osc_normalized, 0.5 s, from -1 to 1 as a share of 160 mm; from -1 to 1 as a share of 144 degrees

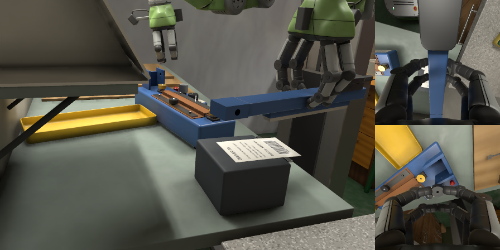R 489 -67 137, -14 10 -99, -52 -86 -1, 16, tips 18 -16 130, 18 17 131, -18 7 128, -18 -7 127. L 483 395 160, 0 0 -100, 1 100 0, 29, tips 19 22 146, 18 -22 146, -18 -22 146, -18 22 146. Base. Camera 926 732 292, -50 -79 -35, -85 52 5

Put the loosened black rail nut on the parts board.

[0.070, -0.752, -0.157, 0.000, 0.000, -0.319, 0.98, 0.000, 0.007, -0.007, 0.000, -0.006, -0.004, 0.000, -0.006, -0.004, 0.000, 0.007, -0.002, -0.002, -0.002, 0.001, 0.000, 0.000, 0.000, 0.77, 0.000, 0.000, 0.000, 0.000, 0.000, 0.000, 0.000, 0.000, 0.000, 0.000, 0.000, 0.000, 0.000, 0.000, 0.000]
